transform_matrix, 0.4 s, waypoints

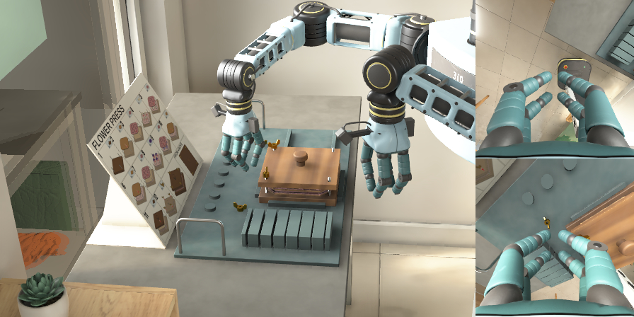R 516 -239 138, -2 2 -100, -86 -50 1, 10, tips 19 -13 131, 19 13 131, -19 14 131, -19 -13 131. L 392 261 316, 0 0 -100, 0 -100 0, 8, tips 19 12 131, 19 -12 131, -19 -12 131, -19 12 131. Base. Camera 931 1372 1028, -21 -86 -47, -96 27 -5
right matrix: 0.501 -0.865 -0.025 0.516 -0.865 -0.502 0.019 -0.239 -0.029 0.012 -1.000 0.138; gripper: 0.010; thumb: 0.019 -0.013 0.131; index: 0.019 0.013 0.131; middle: -0.019 0.014 0.131; ring: -0.019 -0.013 0.131
left matrix: 1.000 0.001 0.000 0.392 0.001 -1.000 0.001 0.261 0.000 -0.001 -1.000 0.316; gripper: 0.008; thumb: 0.019 0.012 0.131; index: 0.019 -0.012 0.131; middle: -0.019 -0.012 0.131; ring: -0.019 0.012 0.131
base: 0.000 0.000 0.000

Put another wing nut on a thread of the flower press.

right matrix: 0.767 -0.641 -0.027 0.535 -0.640 -0.768 0.018 -0.231 -0.032 0.003 -0.999 0.061; gripper: 0.011; index: 0.019 0.014 0.131; middle: -0.019 0.013 0.131; ring: -0.019 -0.014 0.131
left matrix: 1.000 0.001 -0.001 0.392 0.001 -1.000 0.001 0.261 -0.001 -0.001 -1.000 0.316
